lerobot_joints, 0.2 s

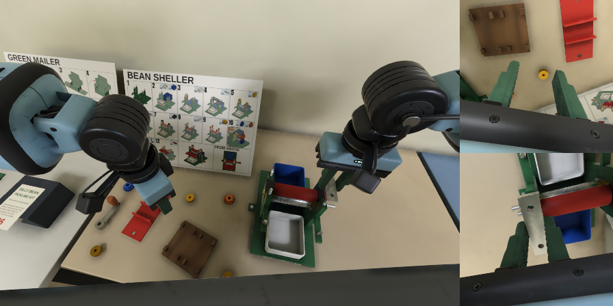R joints 133 56 -107 132 -82 83 -91, 368 -226 996, 0 0 -100, 26 97 0, 21. L joints 129 37 -108 129 95 -77 38, 364 138 963, 1 2 -100, 77 63 2, 43. Torso joints 439. Base. Head -3 50. Camera 172 -4 1346, 64 -3 -77, -5 -100 0
{"right_j1.pos": 133.0, "right_j2.pos": 55.9, "right_j3.pos": -106.8, "right_j4.pos": 131.8, "right_j5.pos": -81.5, "right_j6.pos": 82.6, "right_j7.pos": -91.3, "right_grip.pos": 19, "left_j1.pos": 129.0, "left_j2.pos": 37.5, "left_j3.pos": -108.1, "left_j4.pos": 128.8, "left_j5.pos": 94.7, "left_j6.pos": -76.9, "left_j7.pos": 38.1, "left_grip.pos": 39, "t1.pos": 439.3, "forward.pos": 0.0, "left.pos": 0.0, "turn_left.pos": 0.0, "pan.pos": -2.8, "tilt.pos": 50.4}

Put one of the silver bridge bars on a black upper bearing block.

{"right_j1.pos": 131.8, "right_j2.pos": 56.0, "right_j3.pos": -107.4, "right_j4.pos": 131.9, "right_j5.pos": -83.1, "right_j6.pos": 81.9, "right_j7.pos": -91.1, "right_grip.pos": 1, "left_j1.pos": 129.0, "left_j2.pos": 37.5, "left_j3.pos": -108.1, "left_j4.pos": 128.8, "left_j5.pos": 94.7, "left_j6.pos": -76.9, "left_j7.pos": 38.1, "left_grip.pos": 39, "t1.pos": 439.3, "forward.pos": 0.2, "left.pos": -0.1, "turn_left.pos": 0.0, "pan.pos": -2.8, "tilt.pos": 50.4}
